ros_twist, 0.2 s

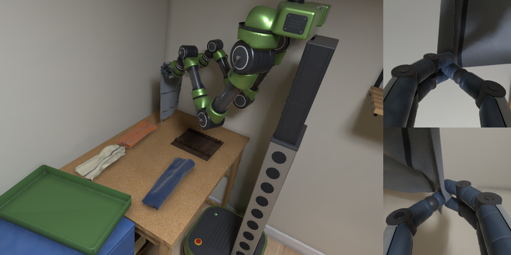R 620 -278 430, 93 -7 -37, 37 -3 93, 0, tips 0 -5 145, 12 2 147, -12 2 146. L 622 -36 435, 88 -29 -39, -37 12 -92, 0, tips 0 2 144, 12 0 145, -12 -2 147. Base. Camera -156 1123 939, 37 -77 -52, -86 -50 13

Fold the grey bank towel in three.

right_twist: {linear: {x: 0.000, y: 0.000, z: 0.000}, angular: {x: 0.00, y: 0.00, z: 0.00}}
right_gripper: {position: 0.000}
right_thumb: {thumb_x: 0.000, thumb_y: 0.000, thumb_z: 0.000}
right_index: {index_x: 0.000, index_y: 0.000, index_z: 0.000}
right_middle: {middle_x: 0.000, middle_y: 0.000, middle_z: 0.000}
left_twist: {linear: {x: 0.000, y: 0.000, z: 0.000}, angular: {x: 0.00, y: 0.00, z: 0.00}}
left_gripper: {position: 0.000}
left_thumb: {thumb_x: 0.000, thumb_y: 0.000, thumb_z: 0.000}
left_index: {index_x: 0.000, index_y: 0.000, index_z: 0.000}
left_middle: {middle_x: 0.000, middle_y: 0.000, middle_z: 0.000}
cmd_vel: {linear: {x: 0.000, y: 0.000}, angular: {z: 0.00}}
